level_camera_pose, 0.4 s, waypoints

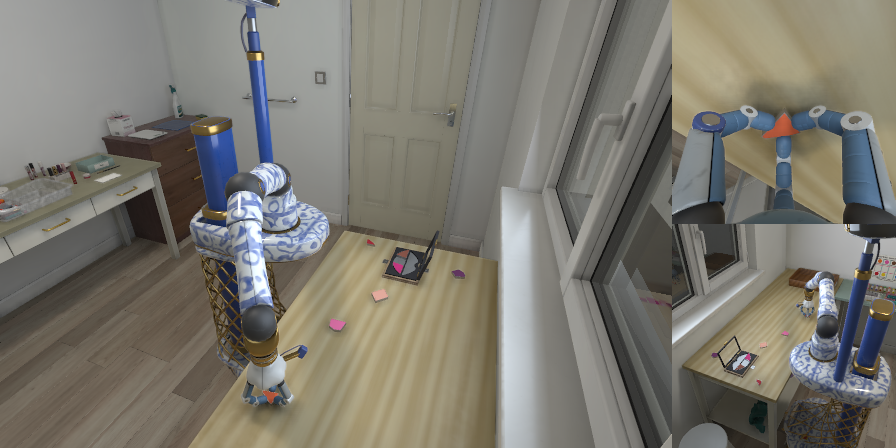R -161 805 547, 1 100 0, -3 0 -100, 21, tips 0 -19 132, 16 9 132, -15 8 132. Base. Camera 809, 0 50 87, 100 0 0
R460701387501600500497500400021t500500500i500500500m500500500 B500500500

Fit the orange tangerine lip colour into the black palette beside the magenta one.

R462688390501600500499500400016t500501499i498499498m502498498
